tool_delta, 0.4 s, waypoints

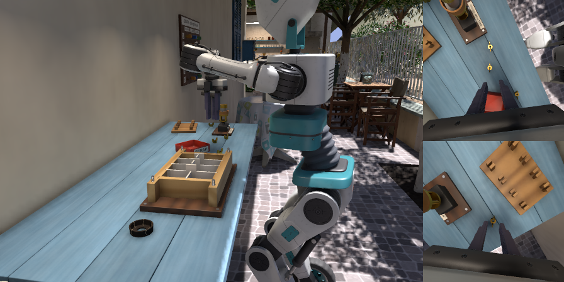R -5 346 1785, 0 100 0, -63 0 78, 33. L 1 272 1399, 0 100 -1, 86 -1 -51, 33. Base. Camera 403, 0 26 96, 100 1 0

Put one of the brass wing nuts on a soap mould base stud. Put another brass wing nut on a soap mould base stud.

R501500504500500500500 L537489541501500518500 B500500500
